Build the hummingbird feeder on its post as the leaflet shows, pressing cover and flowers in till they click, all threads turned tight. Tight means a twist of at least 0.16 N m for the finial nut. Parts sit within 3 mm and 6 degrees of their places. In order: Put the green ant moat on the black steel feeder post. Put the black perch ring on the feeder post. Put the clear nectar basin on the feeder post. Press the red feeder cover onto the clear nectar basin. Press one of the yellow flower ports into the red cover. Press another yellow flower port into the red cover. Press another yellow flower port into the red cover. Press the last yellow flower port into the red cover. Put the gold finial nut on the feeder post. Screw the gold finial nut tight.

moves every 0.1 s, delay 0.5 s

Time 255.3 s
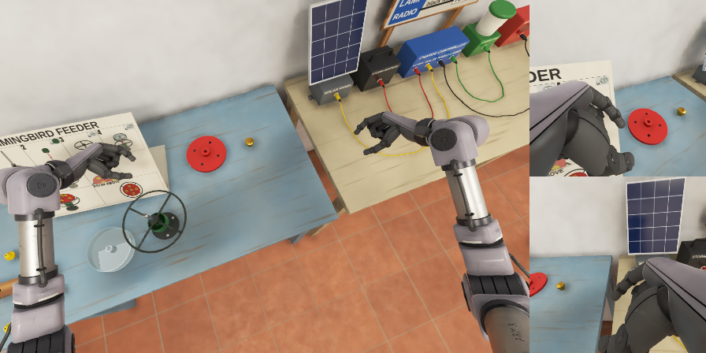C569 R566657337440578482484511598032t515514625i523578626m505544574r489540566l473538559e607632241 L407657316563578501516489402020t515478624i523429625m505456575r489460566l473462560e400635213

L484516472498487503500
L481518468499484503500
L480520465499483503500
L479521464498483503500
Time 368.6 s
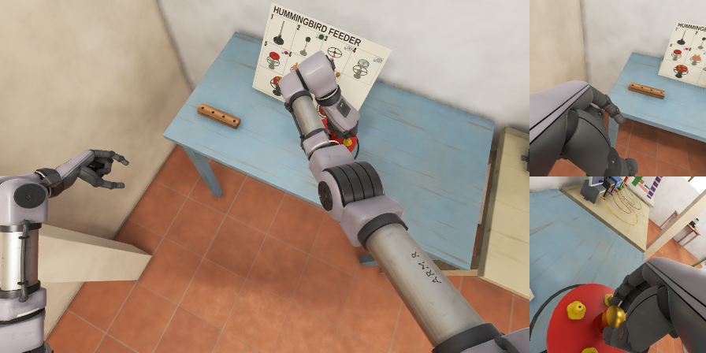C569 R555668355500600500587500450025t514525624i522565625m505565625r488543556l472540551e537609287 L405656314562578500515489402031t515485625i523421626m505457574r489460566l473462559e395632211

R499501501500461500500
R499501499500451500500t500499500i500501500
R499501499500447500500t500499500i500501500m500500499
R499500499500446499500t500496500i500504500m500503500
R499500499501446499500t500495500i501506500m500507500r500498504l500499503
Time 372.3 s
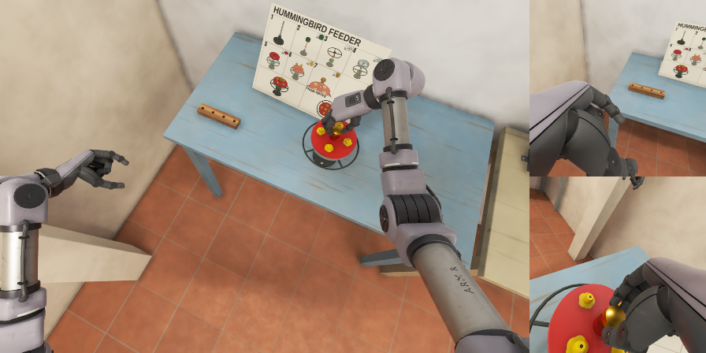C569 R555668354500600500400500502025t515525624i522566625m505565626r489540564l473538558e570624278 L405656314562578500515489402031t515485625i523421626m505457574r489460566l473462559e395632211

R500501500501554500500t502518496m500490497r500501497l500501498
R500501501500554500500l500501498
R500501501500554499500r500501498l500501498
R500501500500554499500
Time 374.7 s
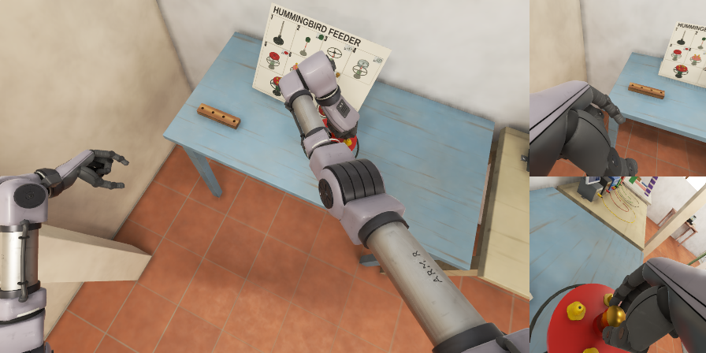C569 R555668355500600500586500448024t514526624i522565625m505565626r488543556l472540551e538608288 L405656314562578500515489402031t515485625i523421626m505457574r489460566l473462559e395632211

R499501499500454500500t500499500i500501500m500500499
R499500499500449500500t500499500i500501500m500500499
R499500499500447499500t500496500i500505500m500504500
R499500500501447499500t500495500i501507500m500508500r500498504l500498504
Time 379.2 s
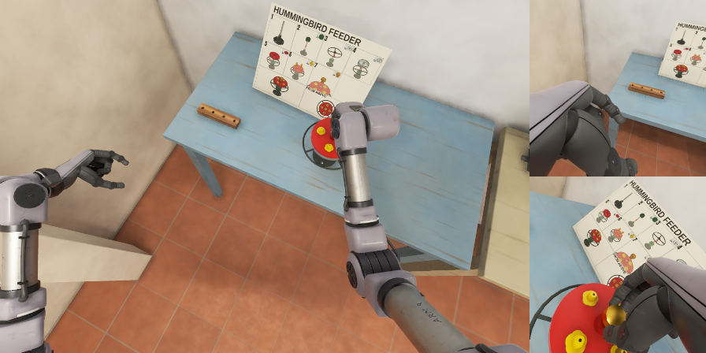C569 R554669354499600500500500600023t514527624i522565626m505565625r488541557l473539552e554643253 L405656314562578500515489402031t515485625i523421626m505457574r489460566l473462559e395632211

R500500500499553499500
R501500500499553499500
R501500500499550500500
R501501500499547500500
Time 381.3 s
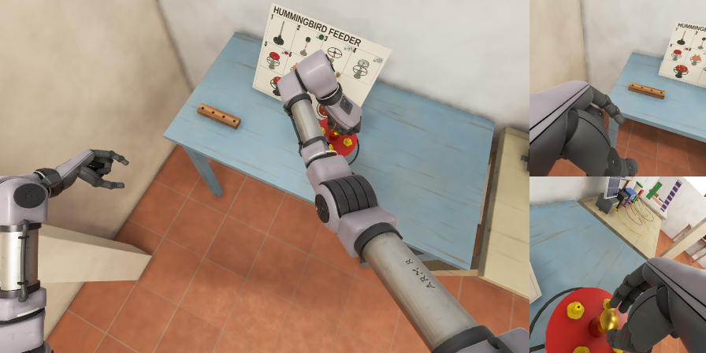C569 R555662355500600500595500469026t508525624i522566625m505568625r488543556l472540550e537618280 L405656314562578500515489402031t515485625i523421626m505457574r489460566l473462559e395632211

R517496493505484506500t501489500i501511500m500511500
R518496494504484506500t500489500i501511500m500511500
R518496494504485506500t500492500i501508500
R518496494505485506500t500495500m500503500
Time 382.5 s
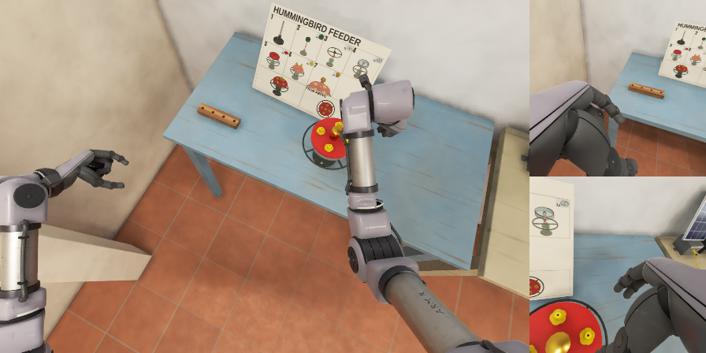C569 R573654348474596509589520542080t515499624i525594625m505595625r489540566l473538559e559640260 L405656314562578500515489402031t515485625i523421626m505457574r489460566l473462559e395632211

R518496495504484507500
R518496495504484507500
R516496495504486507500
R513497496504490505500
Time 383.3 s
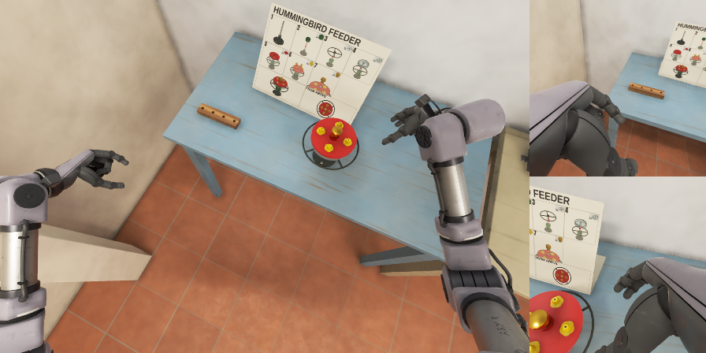C569 R587650343453588503553525581080t515499624i525594625m505594625r489540566l473538559e604634245 L405656314562578500515489402031t515485625i523421626m505457574r489460566l473462559e395632211

hold
R501500500
hold
hold
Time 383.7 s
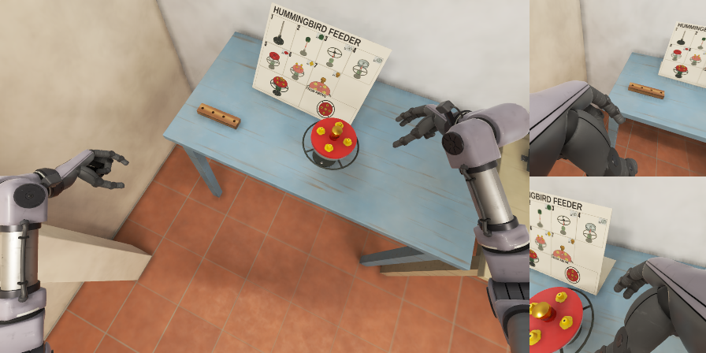C569 R591649342448585501542524588080t515499624i525594625m505594625r489540566l473538559e616626240 L405656314562578500515489402031t515485625i523421626m505457574r489460566l473462559e395632211

hold
hold
hold
hold
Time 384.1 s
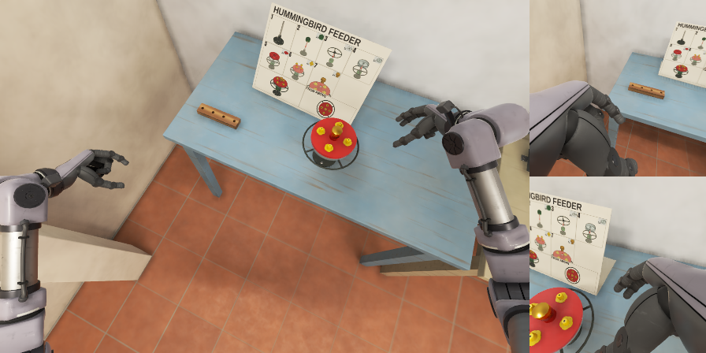C569 R591649342448585501542524588080t515499624i525594625m505594625r489540566l473538559e616626240 L405656314562578500515489402031t515485625i523421626m505457574r489460566l473462559e395632211

hold
hold
hold
hold
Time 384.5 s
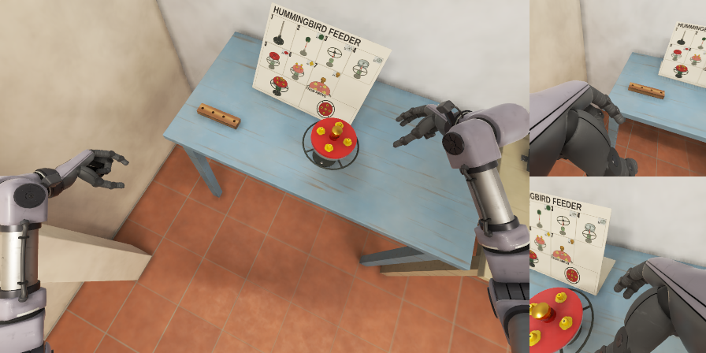C569 R591649342448585501542524588080t515499624i525594625m505594625r489540566l473538559e616626240 L405656314562578500515489402031t515485625i523421626m505457574r489460566l473462559e395632211

done
